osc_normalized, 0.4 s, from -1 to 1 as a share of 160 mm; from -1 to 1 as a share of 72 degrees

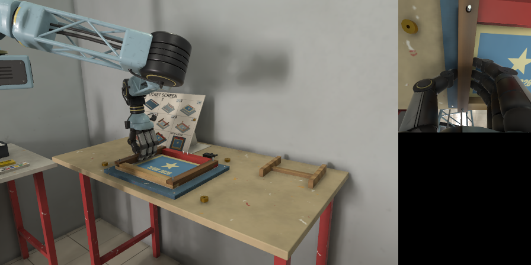R 537 192 49, 2 -3 -100, 36 -93 4, 24, tips 0 -24 176, 30 22 178, 0 22 178, -30 22 178. Camera 168 -948 433, 48 84 -25, 86 -50 -2

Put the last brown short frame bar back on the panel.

[0.000, -0.006, -0.061, 0.000, 0.000, 0.000, 0.89, 0.000, 0.000, 0.000, 0.000, 0.000, 0.000, 0.000, 0.000, 0.000, 0.000, 0.000, 0.000]
